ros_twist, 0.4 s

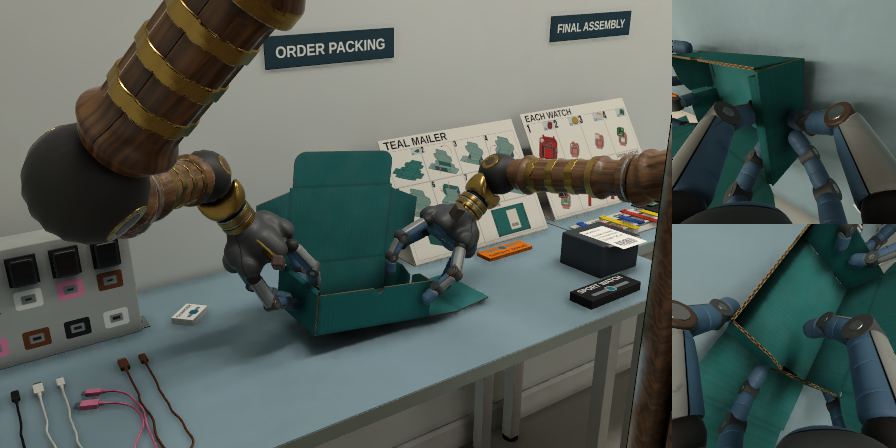R 637 -111 62, 5 77 -64, 100 -7 -1, 153, tips 0 -80 179, 45 0 179, 1 93 180, -46 1 179. L 649 121 90, 2 -51 -86, -67 63 -39, 27, tips 0 19 176, 26 -2 178, 1 -27 176, -18 3 175. Base. Camera -293 558 590, 82 -46 -34, -50 -87 -4

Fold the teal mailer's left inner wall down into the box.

right_twist: {linear: {x: 0.000, y: 0.000, z: 0.000}, angular: {x: 0.00, y: 0.00, z: 0.00}}
right_gripper: {position: 0.139}
right_thumb: {thumb_x: 0.000, thumb_y: 0.004, thumb_z: 0.003}
right_index: {index_x: 0.000, index_y: 0.000, index_z: 0.000}
right_middle: {middle_x: -0.002, middle_y: 0.002, middle_z: 0.000}
right_ring: {ring_x: 0.000, ring_y: 0.000, ring_z: 0.000}
left_twist: {linear: {x: 0.000, y: 0.005, z: 0.003}, angular: {x: 0.15, y: 0.00, z: 0.02}}
left_gripper: {position: 0.003}
left_thumb: {thumb_x: 0.000, thumb_y: -0.020, thumb_z: -0.017}
left_index: {index_x: -0.025, index_y: 0.005, index_z: -0.028}
left_middle: {middle_x: 0.001, middle_y: 0.029, middle_z: -0.028}
left_ring: {ring_x: 0.001, ring_y: -0.001, ring_z: 0.003}
cmd_vel: {linear: {x: 0.000, y: 0.000}, angular: {z: 0.000}}
